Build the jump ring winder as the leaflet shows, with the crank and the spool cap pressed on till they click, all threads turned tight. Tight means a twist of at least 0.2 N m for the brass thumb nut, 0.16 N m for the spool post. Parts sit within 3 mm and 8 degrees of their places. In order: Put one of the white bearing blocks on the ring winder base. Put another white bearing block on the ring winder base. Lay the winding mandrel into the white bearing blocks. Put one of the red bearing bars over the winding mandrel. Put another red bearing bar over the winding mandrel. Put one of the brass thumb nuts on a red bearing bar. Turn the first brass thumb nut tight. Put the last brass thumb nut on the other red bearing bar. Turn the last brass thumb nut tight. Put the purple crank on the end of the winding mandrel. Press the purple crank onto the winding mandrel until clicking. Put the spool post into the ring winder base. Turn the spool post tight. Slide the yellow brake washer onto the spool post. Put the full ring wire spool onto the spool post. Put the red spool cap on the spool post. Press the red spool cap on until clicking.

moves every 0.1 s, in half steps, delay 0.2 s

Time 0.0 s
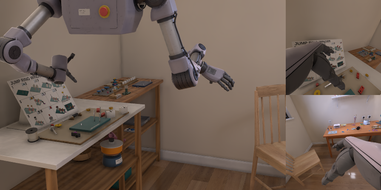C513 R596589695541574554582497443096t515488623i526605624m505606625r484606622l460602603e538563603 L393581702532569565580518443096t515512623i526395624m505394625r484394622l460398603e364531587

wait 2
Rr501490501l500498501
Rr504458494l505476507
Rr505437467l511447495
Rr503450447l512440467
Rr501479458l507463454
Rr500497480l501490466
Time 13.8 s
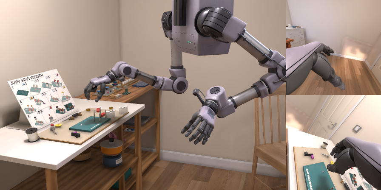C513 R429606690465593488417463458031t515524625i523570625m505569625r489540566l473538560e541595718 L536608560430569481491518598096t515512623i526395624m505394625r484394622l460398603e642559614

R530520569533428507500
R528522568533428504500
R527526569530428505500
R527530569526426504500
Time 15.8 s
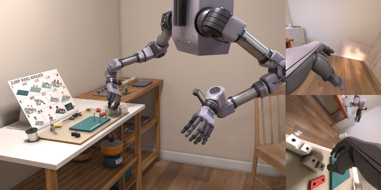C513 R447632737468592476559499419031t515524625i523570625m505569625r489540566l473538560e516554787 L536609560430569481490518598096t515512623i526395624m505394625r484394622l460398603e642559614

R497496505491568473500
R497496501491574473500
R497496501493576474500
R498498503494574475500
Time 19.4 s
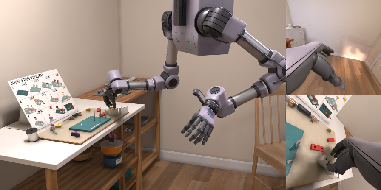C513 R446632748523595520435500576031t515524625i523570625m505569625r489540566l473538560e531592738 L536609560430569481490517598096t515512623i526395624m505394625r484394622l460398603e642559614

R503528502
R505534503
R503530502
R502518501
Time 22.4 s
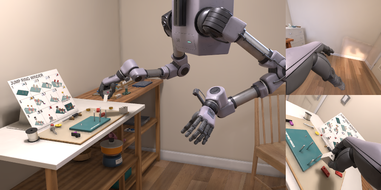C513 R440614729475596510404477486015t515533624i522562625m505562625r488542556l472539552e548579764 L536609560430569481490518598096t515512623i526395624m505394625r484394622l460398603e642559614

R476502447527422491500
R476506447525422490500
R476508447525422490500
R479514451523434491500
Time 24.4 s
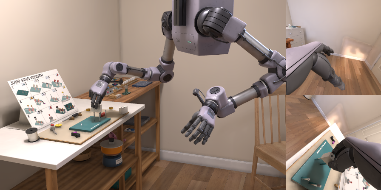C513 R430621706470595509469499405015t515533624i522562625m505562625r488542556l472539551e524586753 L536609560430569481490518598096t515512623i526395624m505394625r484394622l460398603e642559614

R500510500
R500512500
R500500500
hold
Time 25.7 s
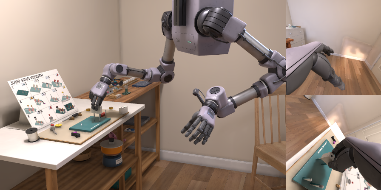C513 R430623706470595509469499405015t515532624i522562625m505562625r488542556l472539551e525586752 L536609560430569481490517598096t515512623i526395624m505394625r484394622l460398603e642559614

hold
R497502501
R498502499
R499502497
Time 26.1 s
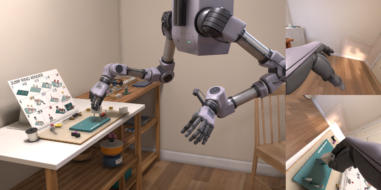C513 R430623707470595508469499405015t515532624i522562625m505562625r488542556l472539551e525586753 L536608560430569481490518598096t515512623i526395624m505394625r484394622l460398603e642559614

R501500498
R503500499
hold
R502500501
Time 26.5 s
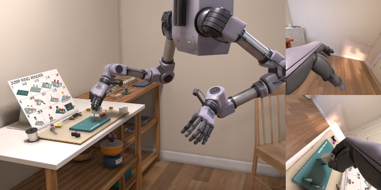C513 R430624706470595509469499405015t515532624i522562625m505562625r488542556l472539551e525586752 L536609560430569481490518598096t515512623i526395624m505394625r484394622l460398603e642559614

Rm500491497r500501499l500501499
hold
hold
hold
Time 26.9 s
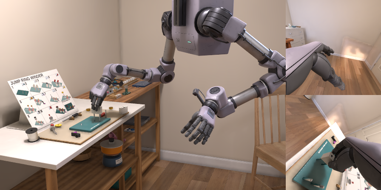C513 R430624706470595508469499405015t515533624i522562625m505562625r488543556l472540551e525586752 L536608560430569481490518598096t515512623i526395624m505394625r484394622l460398603e642559614

R500496500
hold
R497500501
R500506500
R500508500
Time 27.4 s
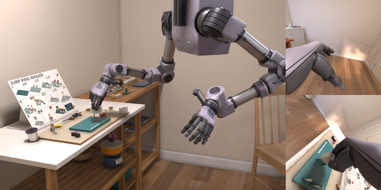C513 R430623706470595509469499405015t515533624i522562625m505562625r488543555l472540550e525586752 L536608560430569481490518598096t515512623i526395624m505394625r484394622l460398603e642559614

R500508500
hold
R500500500
hold
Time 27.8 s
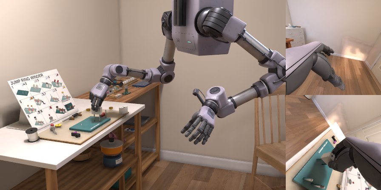C513 R430625706470595509469499405015t515533624i522562625m505562625r488543555l472540550e525586752 L536609560430569481490518598096t515512623i526395624m505394625r484394622l460398603e642559614

hold
R500516500
R500532500
R500542500
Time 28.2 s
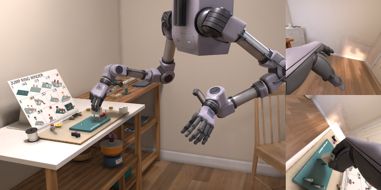C513 R430625706470595509469499405015t515533624i522562625m505562625r488543555l472540550e525587752 L536609560430569481490518598096t515512623i526395624m505394625r484394622l460398603e642559614

R500540500
R500534500
R502524501
R500514500
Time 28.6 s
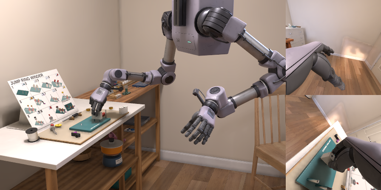C513 R430632706470595508469499405015t515533624i522562625m505562625r488543555l472540550e527588748 L536609560430569481490518598096t515512623i526395624m505394625r484394622l460398603e642559614

R500506500
hold
hold
R500502500t501515495i499492497m500492496
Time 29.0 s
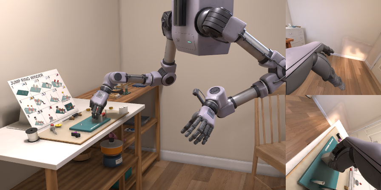C513 R430636706470595509469499405015t515533624i522562625m505562625r488543555l472540550e527589747 L536608560430569481490518598096t515512623i526395624m505394625r484394622l460398603e642559614

Rt500505499i500497499m500497499
R500500500t500499500i500501500m500501500
R500498500
R502496501i500501500m500501500
R502490501t500499500i500501500m500501500
R504466500500502500500t500497500i500503500m500503500
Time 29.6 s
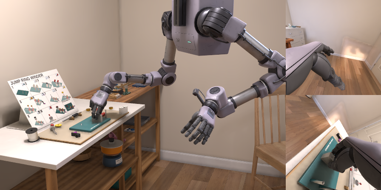C513 R430636706470595509469499405018t515530624i522564625m505563626r488543555l472540550e527589747 L536609560430569481490518598096t515512623i526395624m505394625r484394622l460398603e642559614

R507442500497510501500t500493500i501506500m500506500r500499503l500499503
R512422510489534503500t500494500r500497506l501498505
R519418526482560505500t500497500i500502500r500498508l501497506
R534436555477574507500t500499500r500499506l500499505
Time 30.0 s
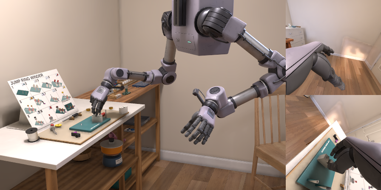C513 R431627706470595509464498407028t515526624i522569625m505568626r488542557l472540552e528588750 L536608560430569481490517598096t515512623i526395624m505394625r484394622l460398603e642559614

R546460577476578508500r500500504l500500504
R552480587476576508500
R553488585477574507500r500500502
R553494585481574500500
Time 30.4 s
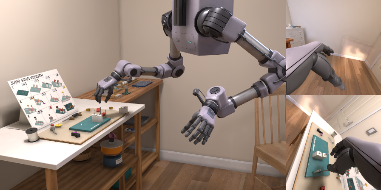C513 R439616718471595509424483437031t515524624i522569625m505570626r489540565l473538558e541580763 L536609560430569481491517598096t515512623i526395624m505394625r484394622l460398603e642559614

R549500583488572493500
R545504583493576484500
R543508582498576477500
R541514581504574474500
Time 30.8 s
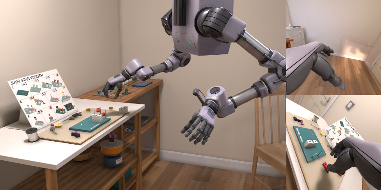C513 R449614736478597511403480486031t515524624i522569625m505570626r489540566l473538559e551566777 L536609560430569481491517598096t515512623i526395624m505394625r484394622l460398603e642559614

R540524579512574474500
R532546562515574476500
R523566543517572477500
R513574520514554481500
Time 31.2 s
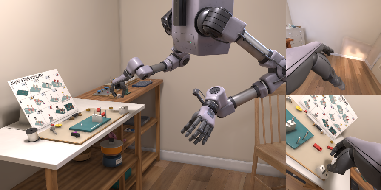C513 R458618752502598519407495537031t515524624i522569625m505570626r489540566l473538559e550566778 L536609560430569481490517598096t515512623i526395624m505394625r484394622l460398603e642559614

R506566509510532488500
R504542505
R502516501
R502504501503500499500
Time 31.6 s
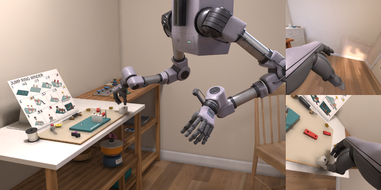C513 R461631756520595523424500565031t515524624i522569625m505570626r489540566l473538559e548583757 L536608560430569481490518598096t515512623i526395624m505394625r484394622l460398603e642559614

hold
R500500500
R500502500
R502514501
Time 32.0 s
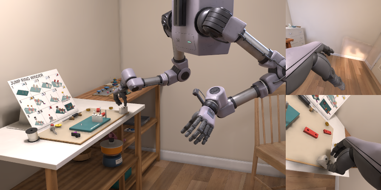C513 R461632756520595524424499565031t515524624i522569625m505570626r489540566l473538559e548584754 L536609560430569481490518598096t515512623i526395624m505394625r484394622l460398603e642559614

R503528502
R503532502
R503528502
R502518501
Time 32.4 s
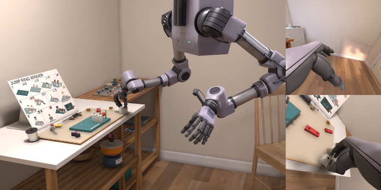C513 R462636757520595524424500565031t515524624i522569625m505570626r489540566l473538559e549585753 L536609560430569481490518598096t515512623i526395624m505394625r484394622l460398603e642559614

R502508501
hold
hold
Rt500503500i500498500m500496500
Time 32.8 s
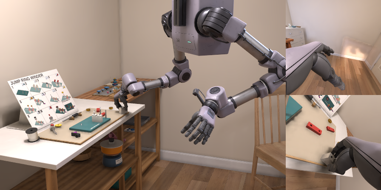C513 R462639757520595524424500565031t515524624i522569625m505570626r489540566l473538559e550585752 L536609560430569481490518598096t515512623i526395624m505394625r484394622l460398603e642559614

Rt500505500i500496500m500494500
Rt500505500i500496500m500494500
Rt500505500i500496500m500494499
Rt500504500i500496500m500494500
Rt500504500i500496500m500494500
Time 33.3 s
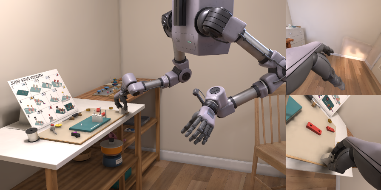C513 R462639757520595524424500565022t515528624i522566625m505565626r489540566l473538559e550585752 L536609560430569481490518598096t515512623i526395624m505394625r484394622l460398603e642559614

Rt500499500i500495500m500500499
Ri500495500m500501499
Rt501510498i500498499m500494498r500500499
Rt502519495i500495498m500490497r500500497l500500498
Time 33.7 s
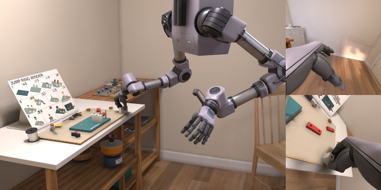C513 R462639757520595524424499565018t515529625i522562625m505561626r489540566l473538559e550585752 L536609560430569481490518598096t515512623i526395624m505394625r484394622l460398603e642559614

Rt503526491i499492496m500488495
Rt502523492r500500497l500500498
R500488500497496501500i499490497m500487495r500500497l500500498
R500462500495488504500l500500498
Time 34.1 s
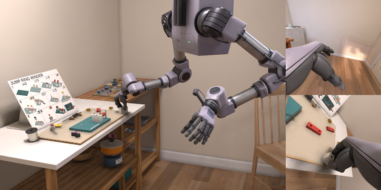C513 R462639757520595524424500565015t515531625i522561625m505560626r489540564l473538558e550585752 L536609560430569481490518598096t515512623i526395624m505394625r484394622l460398603e642559614

R501438503493474507500r500500497l500500498
R501424503490456512500
R495422492488440519500m500487494r500501497l500501498
R484428473489434521500
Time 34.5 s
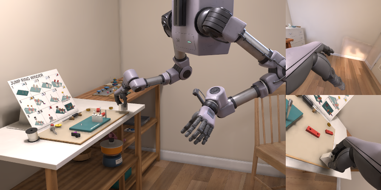C513 R462632757515596523418499558015t515531625i522561625m505560626r489540560l473538555e552581760 L536608560430569481491518598096t515512623i526395624m505394625r484394622l460398603e642559614

R472442451492432521500
R461458438495430523500r500501498l500501498
R458474436499430521500
R459484434504428519500
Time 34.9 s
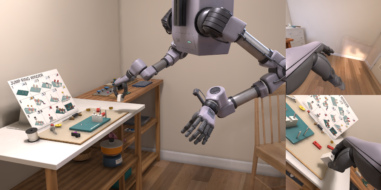C513 R458618752493598518402489517015t515531625i522561625m505560626r488541558l473539553e548552788 L536609560430569481491517598096t515512623i526395624m505394625r484394622l460398603e642559613

R457492440509428513500
R462498448515428502500
R464500456519428496500
R467502463518436495500
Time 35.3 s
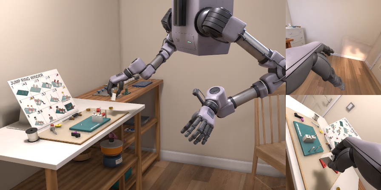C513 R449614739473596512408478469015t515531625i522561625m505560626r488542556l472540552e540544794 L536609560430569481490518598096t515512623i526395624m505394625r484394622l460398603e642559614

R473504464516440493500
R475506465517440492500
R472506466519438493500
R475512465515448495500
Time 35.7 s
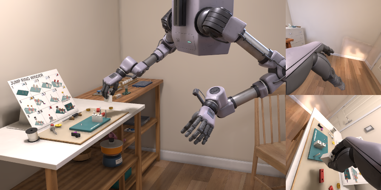C513 R443614731471595511432488428015t515531625i522561625m505560626r488542556l472540552e533548792 L536608560430569481490518598096t515512623i526395624m505394625r484394622l460398603e642559614

R478520467509466496500
R485522474505482496500
hold
R498502499
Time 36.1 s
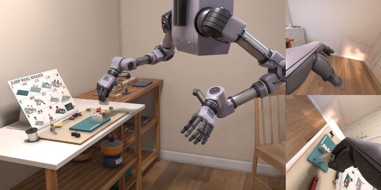C513 R437617724471595511461499408015t515531625i522561625m505560626r488542556l472540552e528561784 L536609560430569481490518598096t515512623i526395624m505394625r484394622l460398603e642559614

hold
hold
R500500500499496502500
R501502503498486506500
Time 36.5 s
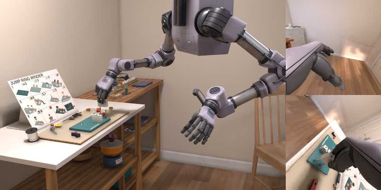C513 R437618722471595511464500407015t515531625i522561625m505560626r488542556l472540552e527566780 L536609560430569481490517598096t515512623i526395624m505394625r484394622l460398603e642559614

R502506504498484506500
R501508503t501522492m500486493r500501500l500501499
R500510500
R500510500
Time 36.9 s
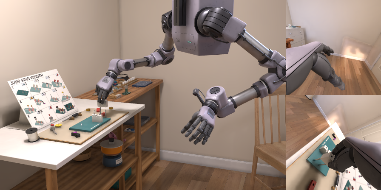C513 R437619722468594508471498404015t515531625i522561625m505560626r488542556l472540552e527563782 L536609560430569481490517598096t515512623i526395624m505394625r484394622l460398603e642559614

R500512500
R500512500
R500510500
R500510500
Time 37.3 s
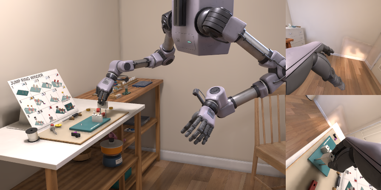C513 R437621722468594508472498404014t515531625i522561625m505560626r488543556l472541551e527565781 L536609560430569481490517598096t515512623i526395624m505394625r484394622l460398603e642559614

R500510500
R500510500
R500500500
hold
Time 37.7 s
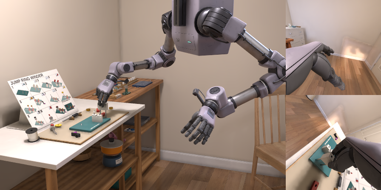C513 R437623722468594507472498404014t515531625i522561625m505560626r488543556l472541551e528567779 L536609560430569481490518598096t515512623i526395624m505394625r484394622l460398603e642559614

hold
hold
hold
hold
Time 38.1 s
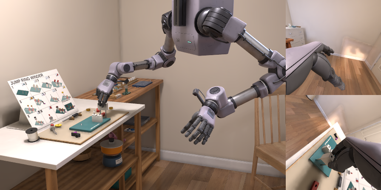C513 R437623722468594508472498404014t515531625i522561625m505559625r488543556l472541551e528567779 L536609560430569481490518598096t515512623i526395624m505394625r484394622l460398603e642559614

R502500501
hold
hold
R501500503
R498500503
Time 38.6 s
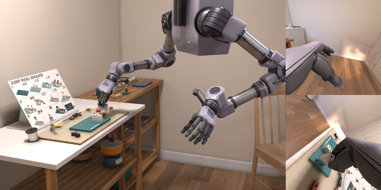C513 R437623722468594508472498404014t515531625i522561625m505559625r488543556l472541551e528567779 L536608560430569481490518598096t515512623i526395624m505394625r484394622l460398603e642559614

hold
R497500501
R498500499
R499500497502500501500
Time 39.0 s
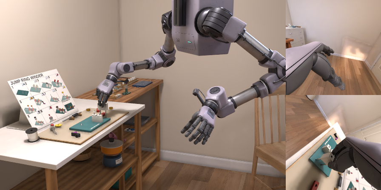C513 R437623722468594507472498404014t515531625i522561625m505559625r488543556l472541551e528567779 L536608560430569481490518598096t515512623i526395624m505394625r484394622l460398603e642559614

R501500498
R503502499
R503502502
hold
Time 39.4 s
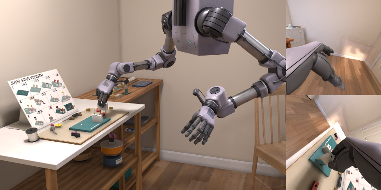C513 R437623722467594508472498404014t515531625i522561625m505559626r488543556l472541551e529568778 L536608560430569481490518598096t515512623i526395624m505394625r484394622l460398603e642559614

hold
hold
R500500500
R498502499501502498500
R498504499500502496500
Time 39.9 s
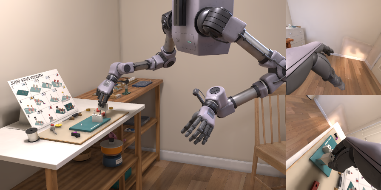C513 R437624722467594508472498404014t515531625i522561625m505559625r488543556l472541551e529567778 L536608560430569481490518598096t515512623i526395624m505394625r484394622l460398603e642559614

hold
R499502502
hold
hold
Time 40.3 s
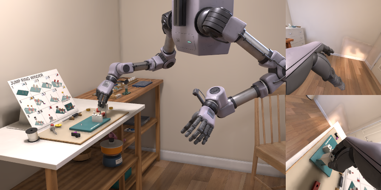C513 R437624722469595508471499404014t515531625i522561625m505559626r488543556l472541551e529569777 L536609560430569481490518598096t515512623i526395624m505394625r484394622l460398603e642559614

hold
R500516500
R500532500
R501542498
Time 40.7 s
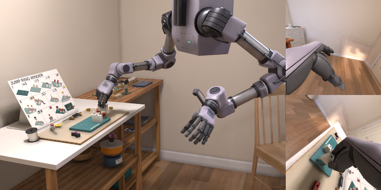C513 R437625722469595508471499404014t515531625i522561625m505559626r488543556l472541551e529569777 L536609560430569481490518598096t515512623i526395624m505394625r484394622l460398603e642559614

R500540500
R500534500
R500526500
R500514500
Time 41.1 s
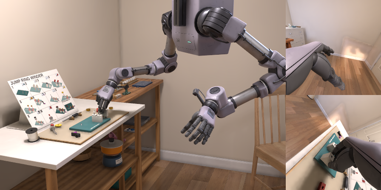C513 R437633722469595508471499404014t515531625i522561625m505559626r488543556l472541551e531574771 L536609560430569481490518598096t515512623i526395624m505394625r484394622l460398603e642559614

hold
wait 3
R500502500t501511497i500495498m500493496
Rt500501500i500499500m500499500
R500500500t500499500i500501500m500501500
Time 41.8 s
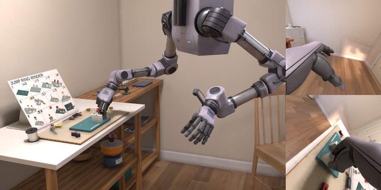C513 R437635722469595508471499404015t515530625i522561625m505560625r488543556l472541551e531576769 L536609560430569481490517598096t515512623i526395624m505394625r484394622l460398603e642559614

Ri500501500
R500496500t500500499i500501500m500501500
R502490501t500499500i500501500m500501500
R504470500499504502500t500496500i500505500m500505500
R503450499496512502500t500494500i501506500m500508500r500498504l500498504
R490436505489534507500t500497500m500506500r500499505l500499504
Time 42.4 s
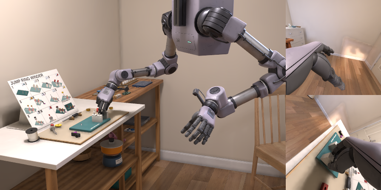C513 R437634722469595509471499404019t515528624i522563625m505562626r488543556l472541551e531576770 L536609560430569481490518598096t515512623i526395624m505394625r484394622l460398603e642559614

R469438511479554511500r500499505l500499504
R446454518473566513500t500501500r500499505l500499504
R428474523471568512500r500499505l500499504
R416486528471570512500r500499504l500499504
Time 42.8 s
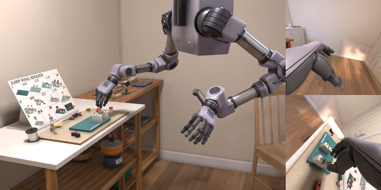C513 R434623723467594508450490414030t515524625i522569625m505569626r488542561l473539555e533570776 L536609560430569481491517598096t515512623i526395624m505394625r484394622l460398603e642559614

R414492528472570511500
R411500529475572503500
R409506528477570495500
R408514530479570492500
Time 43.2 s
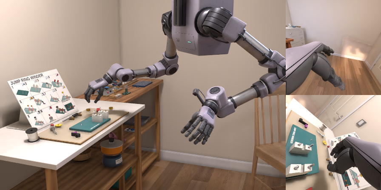C513 R419619728464593506418471450030t515524625i522569625m505569626r489540566l473538559e531578766 L536609560430569481490518598096t515512623i526395624m505394625r484394622l460398603e642559614

R413524530480572490500
R434546522483572489500
R455566512488568490500
R475572503493548493500
